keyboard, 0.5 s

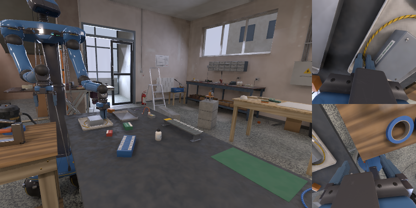R -731 255 1029, 0 100 0, -93 0 -37, 94. L -402 388 1184, -1 100 0, -63 -1 -78, 14. Base. Camera 411, 1 22 98, 100 -3 0

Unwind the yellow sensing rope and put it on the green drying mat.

L> f9
